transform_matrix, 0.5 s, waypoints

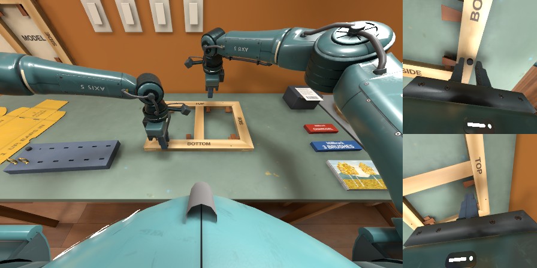R 629 -38 907, 24 0 -97, 97 0 24, 0. L 418 131 839, -1 1 -100, -100 2 1, 26. Base. Head 0 47. Camera 109 0 1216, 68 0 -73, 0 -100 0
right matrix: -0.001 0.971 0.239 0.629 1.000 0.002 -0.004 -0.038 -0.004 0.239 -0.971 0.907; gripper: 0.000
left matrix: -0.016 -1.000 -0.013 0.418 -1.000 0.016 0.011 0.131 -0.011 0.013 -1.000 0.839; gripper: 0.026
base: 0.000 0.000 0.000
head: 0.000 0.822

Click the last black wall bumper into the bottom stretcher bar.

left matrix: -0.002 -1.000 -0.001 0.414 -1.000 0.002 0.009 0.218 -0.009 0.001 -1.000 0.868; gripper: 0.030
